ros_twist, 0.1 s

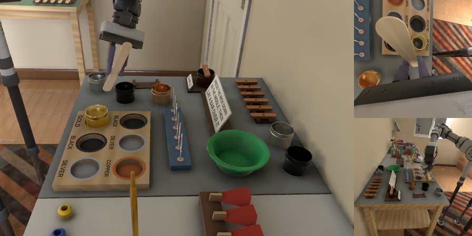R 531 -88 138, -20 -46 -86, -91 -24 34, 23. Base. Camera 647 -869 529, 6 82 -57, 100 -5 5

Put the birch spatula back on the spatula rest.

twist: {linear: {x: 0.032, y: 0.066, z: -0.027}, angular: {x: 0.39, y: 0.35, z: 0.49}}
gripper: {position: 0.000}
cmd_vel: {linear: {x: 0.000, y: 0.000}, angular: {z: 0.00}}
